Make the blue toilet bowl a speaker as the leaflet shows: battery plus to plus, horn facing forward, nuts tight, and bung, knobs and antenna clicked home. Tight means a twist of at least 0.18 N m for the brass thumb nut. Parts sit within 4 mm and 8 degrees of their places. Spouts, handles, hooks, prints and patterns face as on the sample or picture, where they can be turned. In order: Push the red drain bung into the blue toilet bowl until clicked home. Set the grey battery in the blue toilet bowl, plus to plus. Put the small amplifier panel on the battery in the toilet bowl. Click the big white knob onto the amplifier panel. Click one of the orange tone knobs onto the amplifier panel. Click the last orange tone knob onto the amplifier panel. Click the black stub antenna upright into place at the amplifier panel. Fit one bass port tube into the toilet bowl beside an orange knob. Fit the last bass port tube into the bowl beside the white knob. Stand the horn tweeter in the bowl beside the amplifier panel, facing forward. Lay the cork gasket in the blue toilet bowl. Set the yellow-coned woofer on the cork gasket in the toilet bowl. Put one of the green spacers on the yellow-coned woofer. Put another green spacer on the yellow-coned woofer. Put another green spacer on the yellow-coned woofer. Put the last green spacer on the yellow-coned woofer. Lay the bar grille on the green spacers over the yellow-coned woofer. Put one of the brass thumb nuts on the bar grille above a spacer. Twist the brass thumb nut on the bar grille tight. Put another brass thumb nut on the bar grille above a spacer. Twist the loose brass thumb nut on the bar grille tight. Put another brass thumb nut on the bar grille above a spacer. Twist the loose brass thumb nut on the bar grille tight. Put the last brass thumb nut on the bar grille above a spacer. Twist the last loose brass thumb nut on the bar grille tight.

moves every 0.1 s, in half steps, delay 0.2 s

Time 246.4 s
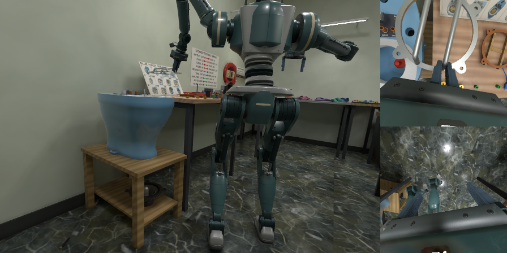C510 R668458590501600500600499491110e717435545 L471468591470590532573500569011e485358531

B537484512
B532487510
B526489508
B520491506
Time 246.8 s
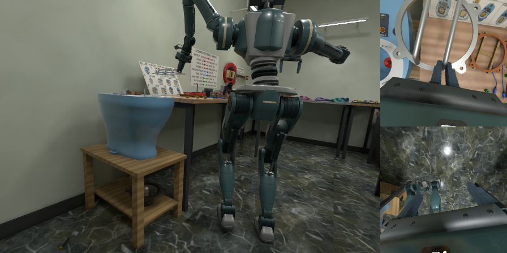C510 R674458610501600500600499495110e724435565 L477468603469590530570500572011e493358544

B514494504
B508497502
hold
hold
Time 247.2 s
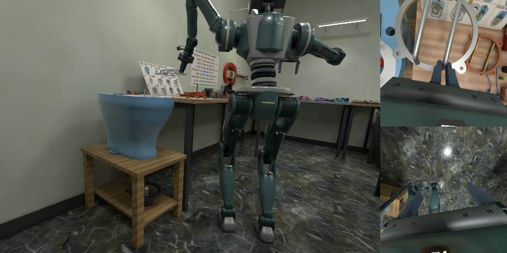C510 R676458619501600500600499497110e727435574 L479467609468590530569500573011e496358549

hold
hold
hold
L500516500e470524494
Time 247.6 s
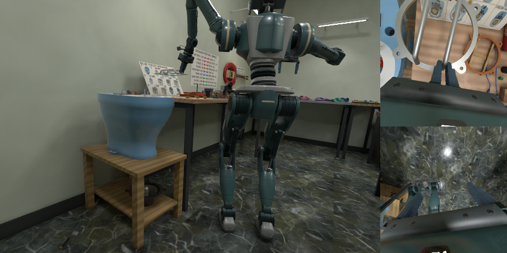C510 R676458619501600500600499497110e727435573 L479468609469590530569500573011e496358549

L500538498e437554488
L500564500500500502500e409590486
L500584500e410606502
L500600500500498504500
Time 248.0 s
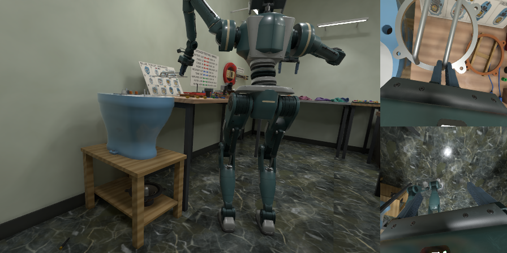C510 R676458619501600500600499497110e727435573 L479476609468590530569500573011e484368547

L500602500
L500592500
L500580498500500502500
L500558498
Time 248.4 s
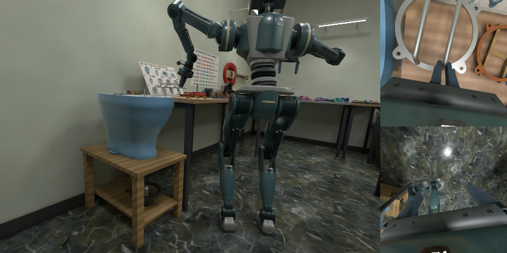C510 R676458619501600500600499497110e727435573 L479497609467590529568501573011e470392552

L500540498
L500518500500500502500
L500504500
hold
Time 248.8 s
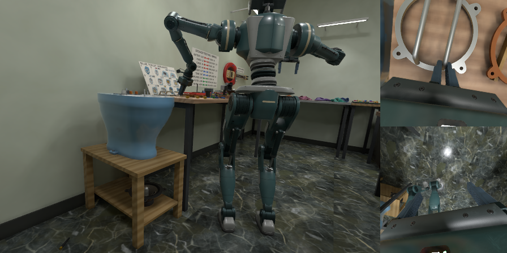C510 R676458619501600500600499497110e727435573 L479507609467590528568502574011e466402554

hold
L500498500
L502502500
L502506500
L500508498
L500506498
